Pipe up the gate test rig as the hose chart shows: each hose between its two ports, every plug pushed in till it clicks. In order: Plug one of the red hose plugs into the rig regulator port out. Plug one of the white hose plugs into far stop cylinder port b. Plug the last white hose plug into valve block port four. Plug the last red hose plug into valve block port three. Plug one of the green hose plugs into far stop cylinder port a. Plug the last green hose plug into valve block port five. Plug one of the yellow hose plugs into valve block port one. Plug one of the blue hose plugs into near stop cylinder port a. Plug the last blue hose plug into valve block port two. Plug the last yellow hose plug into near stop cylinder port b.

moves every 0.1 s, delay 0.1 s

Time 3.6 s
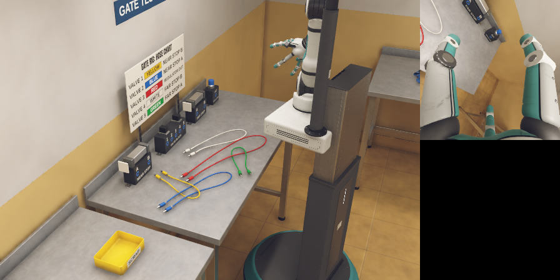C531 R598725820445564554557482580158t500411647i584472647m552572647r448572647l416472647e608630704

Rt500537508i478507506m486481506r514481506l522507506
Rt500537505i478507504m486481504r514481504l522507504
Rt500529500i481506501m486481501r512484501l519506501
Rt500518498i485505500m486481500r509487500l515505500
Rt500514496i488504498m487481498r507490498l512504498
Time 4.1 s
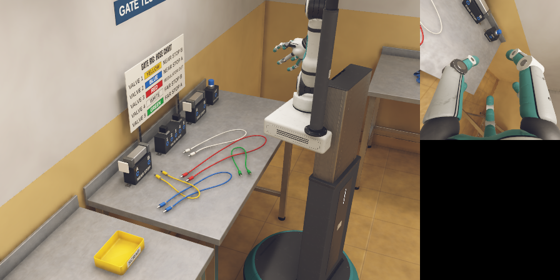C531 R598725819445564554557482580083t500458653i553483652m531542652r468545652l447483652e608630704

Rt500513494i491503498m487482496r506492498l509503498
Ri492503497m487482494r505493497l508503497
Ri492503497m487483493r505494497l508503497
Ri493502497m488483491r504494497l507502497
Rm488484490
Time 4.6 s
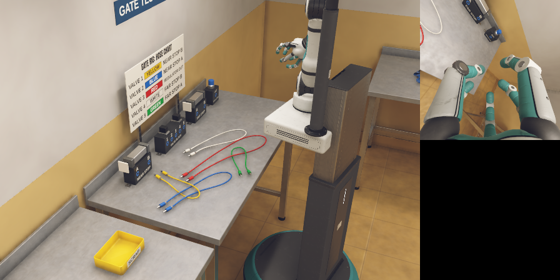C531 R598725819445564554557482580046t500471647i541487649m513518646r475535649l459487649e608630704

Rt500511500m494492500r505493499
Rt500514502i499501499m492489493r508490500l501501499
Rt500515500m490486486r507490499
Rt500516496m490486486r506492499
Rt500511496m491488485
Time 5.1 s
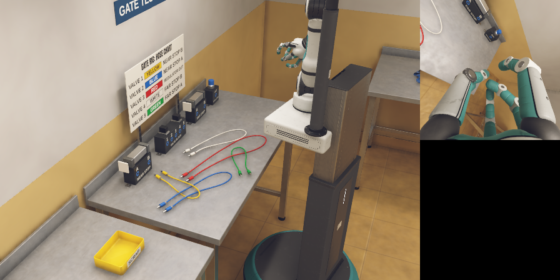C531 R598725819445564554557482580014t500486648i537488647m498497632r483523647l463488647e608630704

Rm492489484
Rt500505498m494488483
Rm496491485
Rm498494487
Rm499497490
